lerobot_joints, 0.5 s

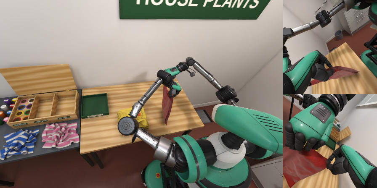R joints 98 12 -63 65 104 -76 -34, 548 93 314, 1 14 -99, 5 99 14, 0, tips 15 41 123, 18 52 124, 7 45 63, -10 43 56, -22 42 51. L joints 91 49 -55 107 111 -86 -25, 426 93 312, 1 0 -100, -5 100 0, 0, tips 16 -40 123, 16 -55 123, 7 -45 63, -10 -43 56, -22 -42 51. Torso joints 233. Base. Camera -32 499 971, 60 -24 -76, -26 -96 10
{"right_j1.pos": 98.1, "right_j2.pos": 11.6, "right_j3.pos": -63.4, "right_j4.pos": 64.5, "right_j5.pos": 103.9, "right_j6.pos": -76.4, "right_j7.pos": -34.4, "right_grip.pos": 0, "right_thumb_x.pos": 15.4, "right_thumb_y.pos": 41.2, "right_thumb_z.pos": 123.0, "right_index_x.pos": 17.6, "right_index_y.pos": 51.5, "right_index_z.pos": 123.6, "right_middle_x.pos": 6.5, "right_middle_y.pos": 44.7, "right_middle_z.pos": 63.1, "right_ring_x.pos": -10.1, "right_ring_y.pos": 42.7, "right_ring_z.pos": 55.6, "right_little_x.pos": -21.8, "right_little_y.pos": 41.7, "right_little_z.pos": 50.9, "left_j1.pos": 91.1, "left_j2.pos": 48.6, "left_j3.pos": -55.1, "left_j4.pos": 107.3, "left_j5.pos": 111.2, "left_j6.pos": -86.5, "left_j7.pos": -24.8, "left_grip.pos": 0, "left_thumb_x.pos": 15.6, "left_thumb_y.pos": -39.8, "left_thumb_z.pos": 122.8, "left_index_x.pos": 16.4, "left_index_y.pos": -55.0, "left_index_z.pos": 123.5, "left_middle_x.pos": 6.7, "left_middle_y.pos": -45.1, "left_middle_z.pos": 62.7, "left_ring_x.pos": -10.3, "left_ring_y.pos": -43.2, "left_ring_z.pos": 56.0, "left_little_x.pos": -22.1, "left_little_y.pos": -42.1, "left_little_z.pos": 50.8, "t1.pos": 232.8, "forward.pos": 0.0, "left.pos": 0.0, "turn_left.pos": 0.0}

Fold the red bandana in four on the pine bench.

{"right_j1.pos": 100.9, "right_j2.pos": 9.8, "right_j3.pos": -62.2, "right_j4.pos": 61.3, "right_j5.pos": 104.3, "right_j6.pos": -78.7, "right_j7.pos": -34.2, "right_grip.pos": 0, "right_thumb_x.pos": 17.0, "right_thumb_y.pos": 50.1, "right_thumb_z.pos": 119.6, "right_index_x.pos": 18.7, "right_index_y.pos": 43.8, "right_index_z.pos": 120.7, "right_middle_x.pos": 6.5, "right_middle_y.pos": 44.8, "right_middle_z.pos": 63.1, "right_ring_x.pos": -10.2, "right_ring_y.pos": 43.0, "right_ring_z.pos": 55.2, "right_little_x.pos": -21.1, "right_little_y.pos": 40.9, "right_little_z.pos": 51.8, "left_j1.pos": 93.9, "left_j2.pos": 47.1, "left_j3.pos": -53.8, "left_j4.pos": 104.8, "left_j5.pos": 112.7, "left_j6.pos": -89.3, "left_j7.pos": -23.8, "left_grip.pos": 0, "left_thumb_x.pos": 16.6, "left_thumb_y.pos": -48.5, "left_thumb_z.pos": 119.7, "left_index_x.pos": 17.5, "left_index_y.pos": -47.0, "left_index_z.pos": 120.4, "left_middle_x.pos": 6.7, "left_middle_y.pos": -45.1, "left_middle_z.pos": 62.7, "left_ring_x.pos": -10.4, "left_ring_y.pos": -43.5, "left_ring_z.pos": 55.9, "left_little_x.pos": -21.7, "left_little_y.pos": -42.1, "left_little_z.pos": 50.7, "t1.pos": 232.8, "forward.pos": 0.1, "left.pos": 0.0, "turn_left.pos": 0.0}
